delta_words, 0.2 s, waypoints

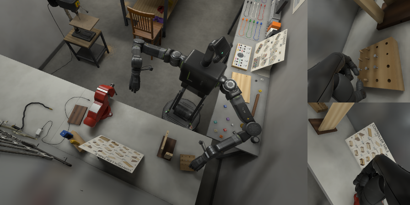R -139 1049 569, -17 98 0, 0 0 -100, 0, tips 21 44 80, 18 47 124, 6 44 74, -10 40 66, -23 39 60. L 309 1326 44, 3 96 -27, 90 9 43, 5, tips 18 -33 106, 18 -62 108, 6 -44 74, -10 -40 66, -21 -39 60. Base. Camera 1380, -1 91 41, 100 1 0

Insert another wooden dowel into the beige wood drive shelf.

R right 0t501499500i500501501m500500500r500500500l500500500 L down 7 near 1 open 1t500500500i500500500m500500500r500500500l500500500 B500500500
